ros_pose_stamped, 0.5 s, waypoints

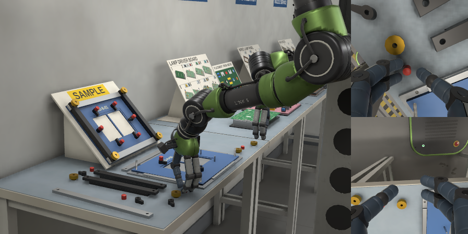R 184 -252 82, 0 0 -100, -4 100 0, 32, tips 0 -25 145, 12 24 146, -12 24 146. L 277 143 14, 0 0 -100, 84 -54 0, 19, tips 0 19 146, 12 -18 147, -12 -18 147. Base. Camera -227 1228 468, 43 -88 -22, -89 -45 3
right_pose: {position: {x: 0.1837, y: -0.2516, z: 0.0818}, orientation: {x: -0.020, y: 1.000, z: 0.001, w: 0.002}}
right_gripper: {position: 0.0321}
right_thumb: {thumb_x: 0.0000, thumb_y: -0.0252, thumb_z: 0.1451}
right_index: {index_x: 0.0115, index_y: 0.0240, index_z: 0.1464}
right_middle: {middle_x: -0.0115, middle_y: 0.0240, middle_z: 0.1464}
left_pose: {position: {x: 0.2774, y: 0.1428, z: 0.0141}, orientation: {x: 0.877, y: 0.480, z: 0.001, w: 0.000}}
left_gripper: {position: 0.0190}
left_thumb: {thumb_x: 0.0000, thumb_y: 0.0185, thumb_z: 0.1455}
left_index: {index_x: 0.0115, index_y: -0.0176, index_z: 0.1467}
left_middle: {middle_x: -0.0115, middle_y: -0.0176, middle_z: 0.1469}
base: {forward: 0.0000, left: 0.0000, turn_left: 0.000}

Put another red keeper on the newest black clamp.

right_pose: {position: {x: 0.1839, y: -0.2518, z: 0.0817}, orientation: {x: -0.020, y: 1.000, z: 0.002, w: 0.002}}
right_gripper: {position: 0.0325}
right_thumb: {thumb_x: 0.0000, thumb_y: -0.0249, thumb_z: 0.1455}
right_index: {index_x: 0.0115, index_y: 0.0244, index_z: 0.1466}
right_middle: {middle_x: -0.0115, middle_y: 0.0241, middle_z: 0.1457}
left_pose: {position: {x: 0.2774, y: 0.1428, z: 0.0120}, orientation: {x: 0.877, y: 0.480, z: 0.001, w: 0.000}}
left_gripper: {position: 0.0105}
left_thumb: {thumb_x: 0.0000, thumb_y: 0.0140, thumb_z: 0.1455}
left_index: {index_x: 0.0115, index_y: -0.0126, index_z: 0.1468}
left_middle: {middle_x: -0.0115, middle_y: -0.0121, middle_z: 0.1469}
base: {forward: 0.0004, left: 0.0003, turn_left: 0.000}
